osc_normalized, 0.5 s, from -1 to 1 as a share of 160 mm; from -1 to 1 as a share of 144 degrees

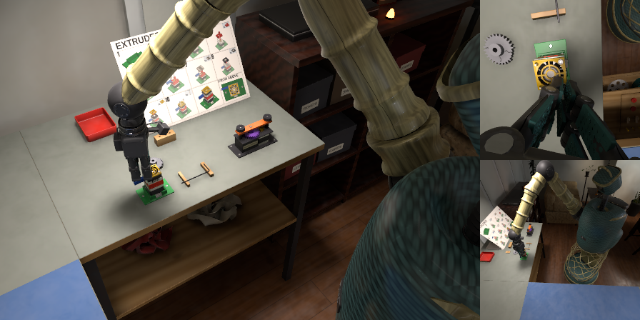R 725 -255 101, 0 0 -100, -41 91 0, 5. Base. Camera 293 447 895, 17 -71 -68, -97 -26 2

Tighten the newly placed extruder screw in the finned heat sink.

[-0.037, 0.040, 0.022, 0.000, 0.000, 0.225, 0.64, 0.000, 0.000, 0.000]
